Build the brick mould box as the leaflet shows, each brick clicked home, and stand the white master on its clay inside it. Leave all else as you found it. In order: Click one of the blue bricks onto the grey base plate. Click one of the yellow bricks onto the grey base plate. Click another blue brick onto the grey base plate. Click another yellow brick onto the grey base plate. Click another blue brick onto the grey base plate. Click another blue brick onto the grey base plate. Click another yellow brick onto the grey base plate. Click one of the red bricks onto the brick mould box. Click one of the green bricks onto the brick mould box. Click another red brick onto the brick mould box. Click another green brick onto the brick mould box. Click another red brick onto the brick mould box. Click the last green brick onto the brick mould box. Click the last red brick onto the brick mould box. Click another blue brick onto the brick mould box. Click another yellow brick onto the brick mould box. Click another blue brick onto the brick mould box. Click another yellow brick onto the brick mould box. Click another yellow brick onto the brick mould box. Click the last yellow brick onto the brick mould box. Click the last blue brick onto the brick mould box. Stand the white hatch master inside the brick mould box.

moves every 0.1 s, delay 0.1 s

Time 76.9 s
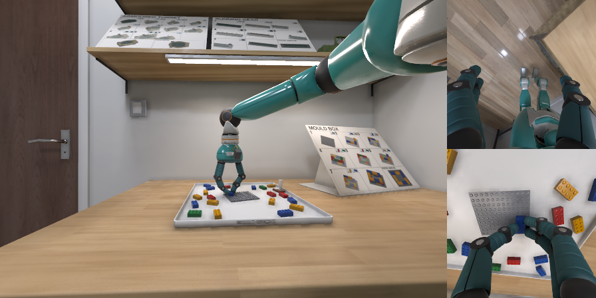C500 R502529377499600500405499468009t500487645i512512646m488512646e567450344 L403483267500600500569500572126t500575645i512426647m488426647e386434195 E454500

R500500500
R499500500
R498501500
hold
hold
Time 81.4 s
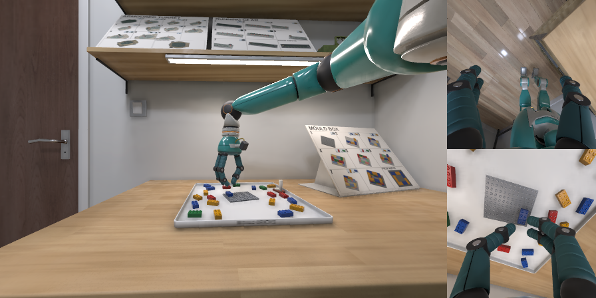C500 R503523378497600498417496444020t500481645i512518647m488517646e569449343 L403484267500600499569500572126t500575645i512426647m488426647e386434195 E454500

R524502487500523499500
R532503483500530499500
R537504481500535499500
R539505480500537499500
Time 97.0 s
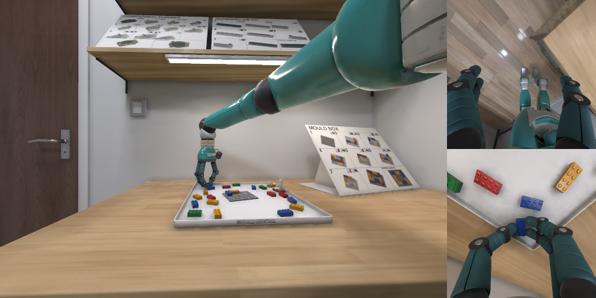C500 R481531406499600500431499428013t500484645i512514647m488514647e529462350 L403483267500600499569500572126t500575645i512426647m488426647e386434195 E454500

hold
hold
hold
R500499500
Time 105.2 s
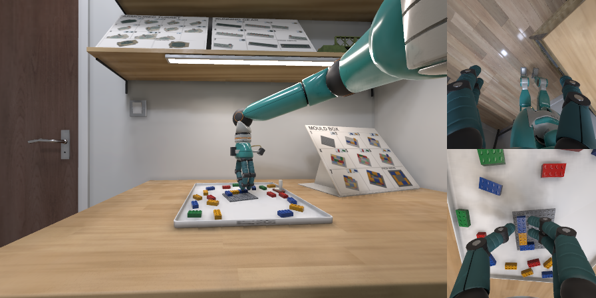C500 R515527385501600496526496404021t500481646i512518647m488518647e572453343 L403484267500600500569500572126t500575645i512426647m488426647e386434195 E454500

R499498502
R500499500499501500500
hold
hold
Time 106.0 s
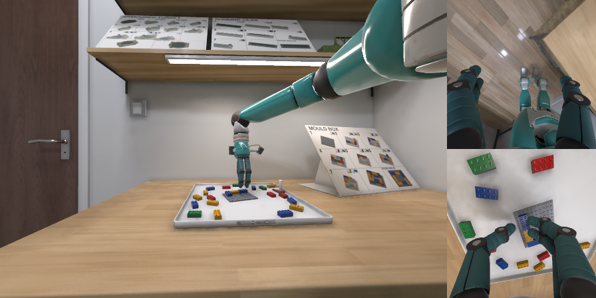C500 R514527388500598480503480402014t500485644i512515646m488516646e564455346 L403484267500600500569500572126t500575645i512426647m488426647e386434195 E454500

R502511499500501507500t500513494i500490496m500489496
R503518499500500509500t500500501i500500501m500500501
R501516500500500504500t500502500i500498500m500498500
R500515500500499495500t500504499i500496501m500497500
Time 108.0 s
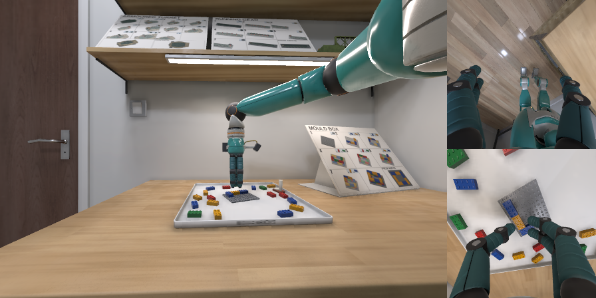C500 R505525375500600498489498401021t500480645i512518647m488518647e569451343 L403484267500600499569500572126t500575645i512426647m488426647e386434195 E454500

R468505461501514500500
R474505468501512500500
R483504480500508500500
R491502490
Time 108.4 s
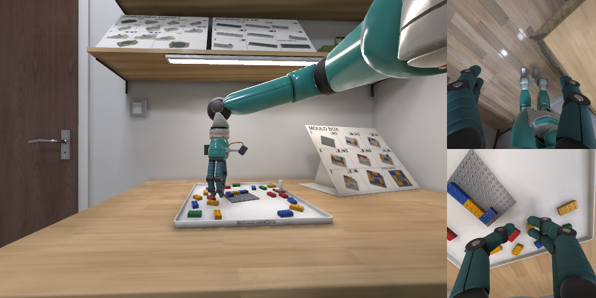C500 R492527360500600500471500404021t500480645i512518647m488518647e563451346 L403484267500600499569500572126t500575645i512426647m488426647e386434195 E454500

R497501496
hold
R500500500
R500500500500501500500
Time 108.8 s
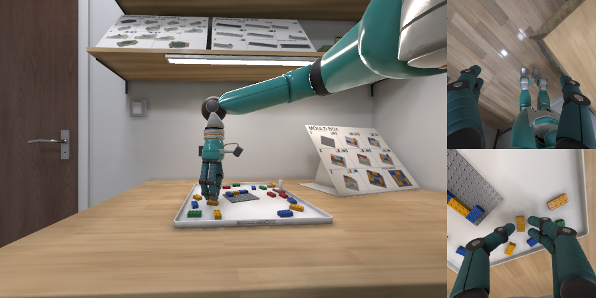C500 R490527358500600499469499405021t500480645i512518647m488518647e562451346 L403484267500600499570500572126t500575645i512426647m488426647e386434195 E454500

hold
hold
R500501501
R499502501
R499503501
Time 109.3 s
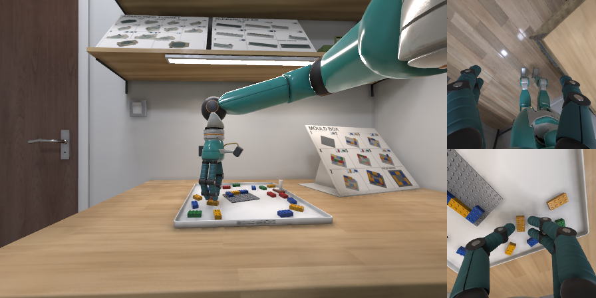C500 R490527358500600499468499405021t500480645i512518647m488518647e562451346 L403484267500600499569500572126t500575645i512426647m488426647e386434195 E454500

R499504501
R500507500
R500510500
R500509500
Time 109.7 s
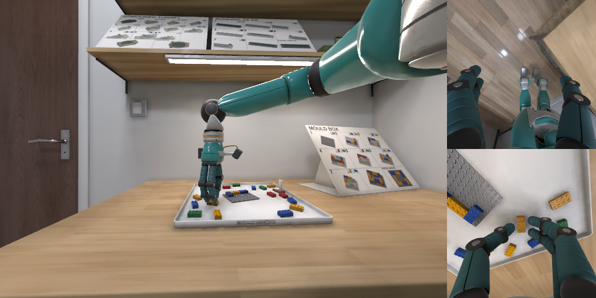C500 R490530358500600499468499405021t500480645i512518647m488518647e561452346 L403484267500600499569500572126t500575645i512426647m488426647e386434195 E454500

R500507500
R500504500
hold
hold
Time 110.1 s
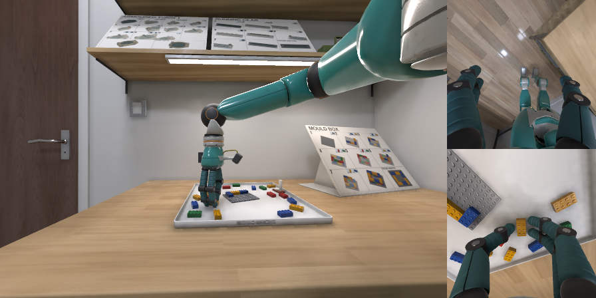C500 R490532359500600500468500405021t500480645i512518647m488518647e561453346 L403484267500600500569500572126t500575645i512426647m488426647e386434195 E454500

R500501500t500504500i500495500m500495500
R500500500
R500499500t500505500i500495500m500494500
Rt500505500i500495500m500494500
Rt500501500i500499500m500499500
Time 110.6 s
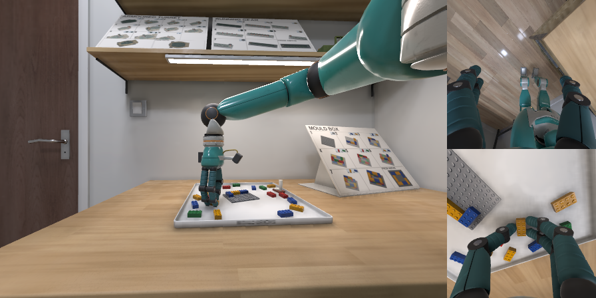C500 R490531358500600499468499405014t500484646i512514647m488514647e561453346 L403484267500600499569500572126t500575645i512426647m488426647e386434195 E454500

Rt500503498i500497498m500497498
Rt500507497i500494497m500495497
Rt500507497i500495498
hold
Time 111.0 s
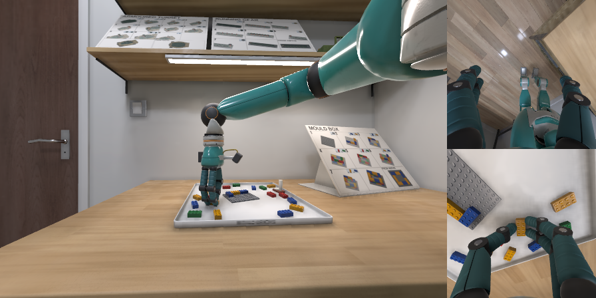C500 R490531359500600499468499405012t500484645i512513646m488513646e561453346 L403484267500600499569500572126t500575645i512426647m488426647e386434195 E454500

hold
R500498500
R500496500
R500492500500501500500
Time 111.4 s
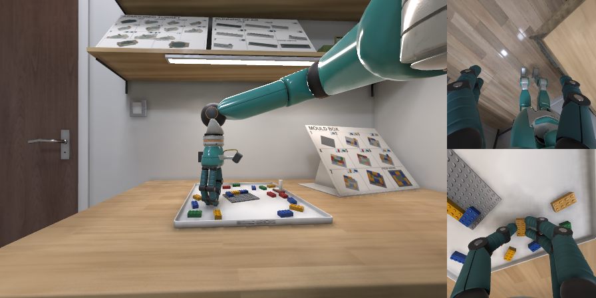C500 R490531359500600499468499405012t500484645i512513646m488513646e561452346 L403484267500600499569500572126t500575645i512426647m488426647e386434195 E454500

R501489501500502500500
R505491503500508500500
R509495505500515500500
R514498508500523500500e512496495
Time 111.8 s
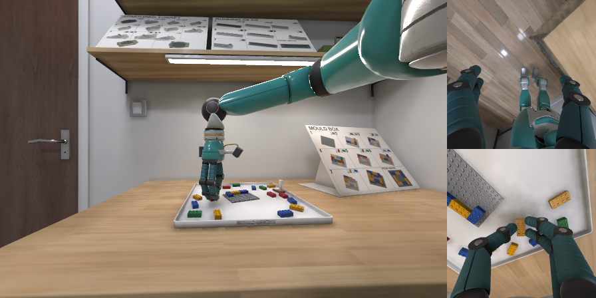C500 R492527359500600499460499408012t500484645i512513646m488513646e564452345 L403484267500600499569500572126t500575645i512426647m488426647e386434195 E454500

R518500510500530500500e514496494
R520500512500534500500
R521500512500534500500
R519500511500530500500
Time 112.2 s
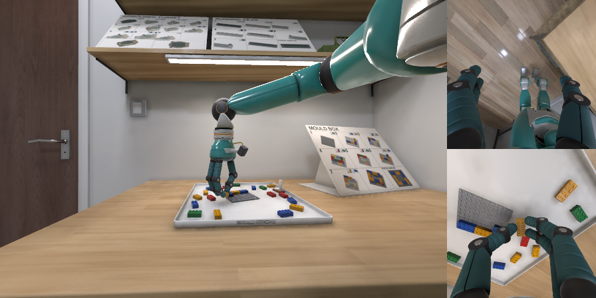C500 R499527364499600499424499435012t500484645i512513646m488513646e571451343 L403484267500600500569500572126t500575645i512426647m488426647e386434195 E454500

R515500509500525500500
R509500505500516499500
R505500503500508499500
hold
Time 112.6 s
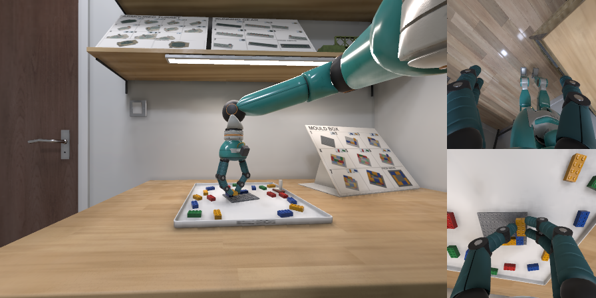C500 R505527367499600500407499462012t500484645i512513646m488513646e574451341 L403484267500600500569500572126t500575645i512426647m488426647e386434195 E454500

hold
hold
R499501500
R498502500500499500500
R499504500
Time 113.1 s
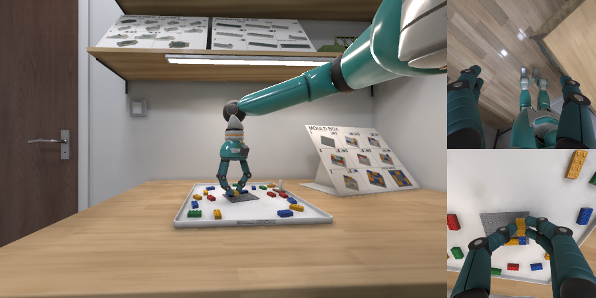C500 R505527367500600500407499463012t500484645i512513646m488513646e573451341 L403484267500600499569500572126t500575645i512426647m488426647e386434195 E454500

R500507500
R500507500
R499505500
R500503500
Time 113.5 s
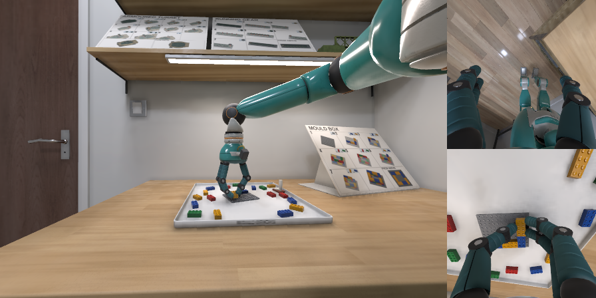C500 R505529367499600500407499463012t500484645i512513646m488513646e573451342 L403484267500600499569500572126t500575645i512426647m488426647e386434195 E454500

hold
hold
hold
R499500501t500506498m500497499
R499501502t500505498i500496499
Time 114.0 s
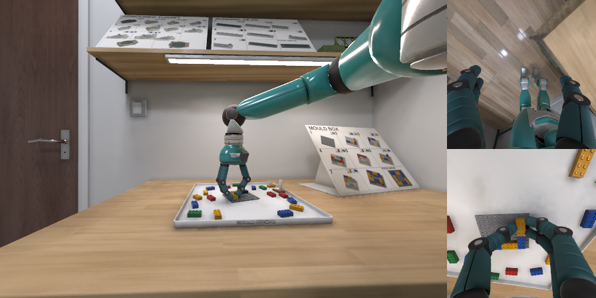C500 R505530368500600500407499463012t500484645i512513646m488513646e573451342 L403484267500600499569500572126t500575645i512426647m488426647e386434195 E454500

R500502501i500497499
R500503500t500504499m500497500
R500501500
R500499500
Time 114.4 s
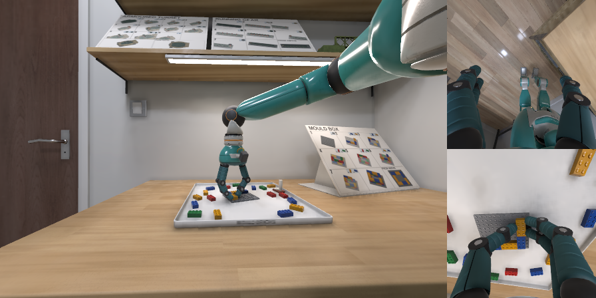C500 R505530368499600500407499463012t500484645i512513646m488514647e572452342 L403484267500600500569500572126t500575645i512426647m488426647e386434195 E454500

Rm500497499
R501499500
R501501500
R500503500t500504499i500498500
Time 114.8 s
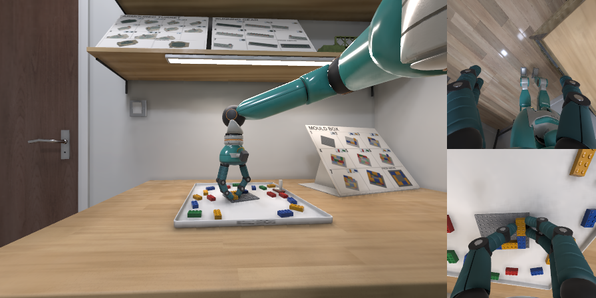C500 R505530368499600500407499463012t500484645i512513646m488513647e573452342 L403484267500600499569500572126t500575645i512426647m488426647e386434195 E454500

R500501500m500498499
R500499501
R501499501i500497499
R502500500
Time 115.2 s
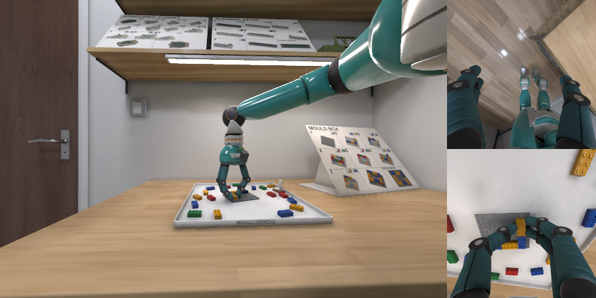C500 R505530368500600500407499463013t500484646i512514647m488514647e573452342 L403484267500600499569500572126t500575645i512426647m488426647e386434195 E454500

R502500500
hold
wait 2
Rt500502499i500499499m500499499
Rt500501500i500499500m500499500
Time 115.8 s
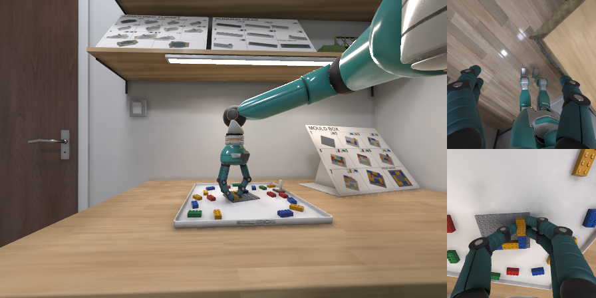C500 R506530368500600500407499463013t500484646i512514647m488514647e573452342 L403484267500600499569500572126t500575645i512426647m488426647e386434195 E454500

Rt500498500i500502500m500502500
Rt500497500i500503500m500503500
Rt500496500i500504500m500504500
Ri500504500
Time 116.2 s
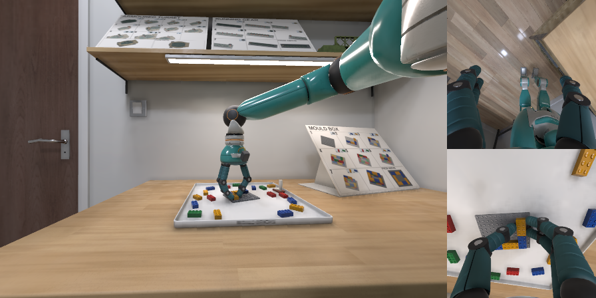C500 R506530368500600500407499463017t500482646i512516647m488516647e573452342 L403484267500600499569500572126t500575645i512426647m488426647e386434195 E454500

Rt500499500
Ri500501500
R500497500500500501500
R500491500500501501500
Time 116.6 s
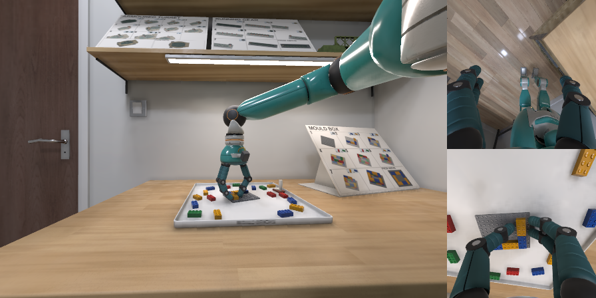C500 R506530368499600500407499463022t500480646i512519647m488518647e573451342 L403484267500600499569500572126t500575645i512426647m488426647e386434195 E454500

R502489501500505503500
R505492501499510506500
R505496501498510506500
R503499501499505504500
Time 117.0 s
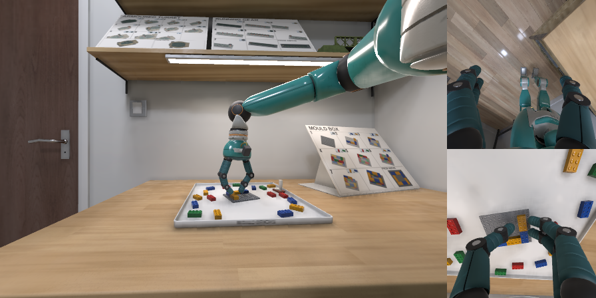C500 R507526368492600499404492473022t500480646i512519647m488518647e578451339 L403484267500600500570500572126t500575645i512426647m488426647e386434195 E454500

hold
R499500500500500500500
hold
R502501500499506503500t500503499i500497499m500498499
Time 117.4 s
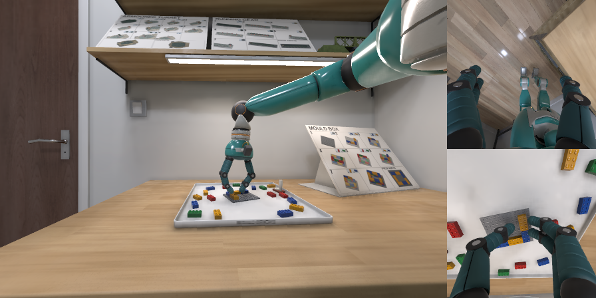C500 R507526369491600499404491474022t500480646i512519647m488518647e579451339 L403484267500600499569500572126t500575645i512426647m488426647e386434195 E454500

R507502501498516510500t500509497i500493498m500493498
R508503501498517511500t500503499i500497499m500497499
R505503500501509506500t500508497i500493498m500493498
R500508499505502502500t500499500i500500501m500500501
